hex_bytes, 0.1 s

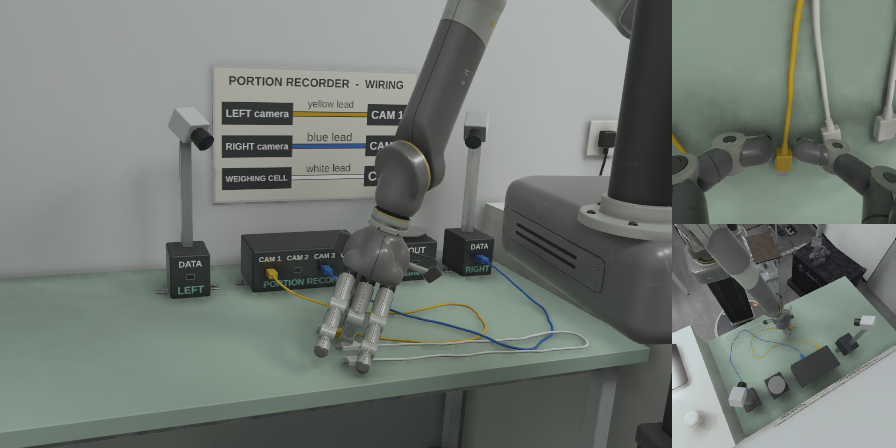R 34 420 945, -29 96 -4, -11 -7 -99, 16, tips 0 -21 157, 30 124 158, 0 19 159, -30 124 157. Camera 1225, 1 25 97, 100 -4 0

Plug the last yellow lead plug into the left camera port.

800800800800800800E138008168088008008008007E5801800800800
